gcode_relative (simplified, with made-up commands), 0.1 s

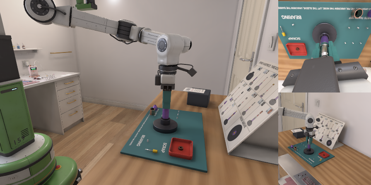R 876 7 111, 0 0 -100, -20 98 0, 25. Base. Camera 965 -584 340, -31 90 -29, 95 32 0

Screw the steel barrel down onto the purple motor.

G91 G1 X-0.1 Y-0.2 Z-0.4 A0.0 B0.0 C0.0 S36.6
